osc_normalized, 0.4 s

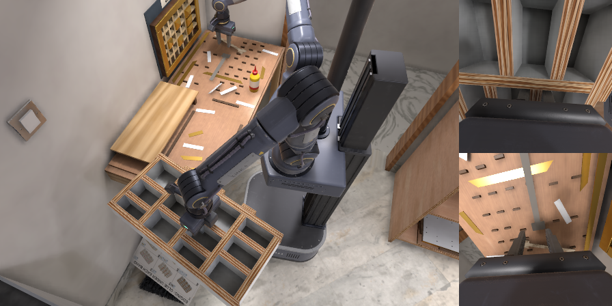R 432 -497 942, -2 -8 -100, 95 -30 0, 42. L 295 471 1043, 0 0 -100, -43 -90 0, 18. Base. Camera 151 770 1879, 12 -55 -83, -98 -19 -2

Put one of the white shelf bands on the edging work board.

[0.026, 0.546, 0.022, 0.027, -0.013, -0.459, 0.44, 0.000, 0.000, 0.000, 0.000, 0.000, 0.000, 1.00, 0.000, 0.000, 0.000]
